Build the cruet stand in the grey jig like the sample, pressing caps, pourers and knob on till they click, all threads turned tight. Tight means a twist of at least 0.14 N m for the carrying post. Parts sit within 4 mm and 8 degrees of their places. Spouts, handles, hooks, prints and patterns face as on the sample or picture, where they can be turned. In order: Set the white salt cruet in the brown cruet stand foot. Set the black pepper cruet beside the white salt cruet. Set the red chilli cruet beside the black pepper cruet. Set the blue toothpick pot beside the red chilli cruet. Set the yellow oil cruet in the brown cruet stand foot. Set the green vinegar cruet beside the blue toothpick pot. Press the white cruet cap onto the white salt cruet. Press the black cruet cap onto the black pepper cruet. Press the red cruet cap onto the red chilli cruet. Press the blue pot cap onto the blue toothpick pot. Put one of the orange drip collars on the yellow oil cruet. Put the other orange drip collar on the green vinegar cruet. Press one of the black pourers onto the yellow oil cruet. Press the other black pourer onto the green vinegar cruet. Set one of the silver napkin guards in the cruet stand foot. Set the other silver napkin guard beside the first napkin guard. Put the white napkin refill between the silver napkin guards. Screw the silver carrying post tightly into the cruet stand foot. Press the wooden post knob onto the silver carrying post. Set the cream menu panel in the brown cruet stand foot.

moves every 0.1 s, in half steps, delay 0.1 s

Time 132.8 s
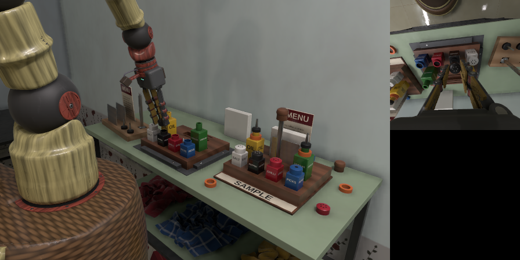C521 R477580484520596517435500576030e437439402

hold
hold
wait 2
R500512496
R498528494500502500500
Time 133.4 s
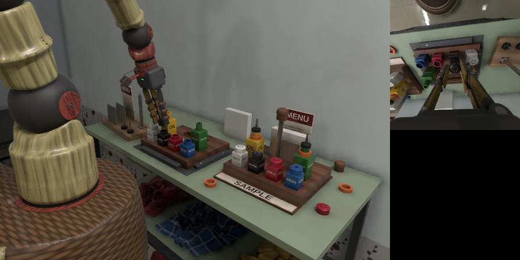C521 R477580484520596517435500576030e437439402

R498528494
R500518496
R504508500
R508502502
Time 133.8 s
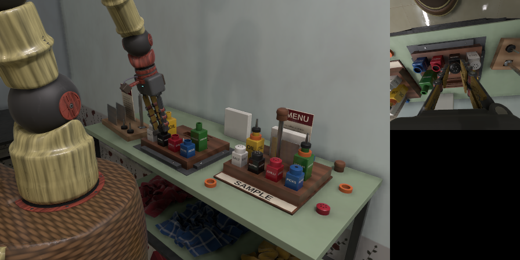C521 R477586483520597517436500577030e438441406

R508502502496500504500
R504506500494500508500
R502504500496500508500
R500500498
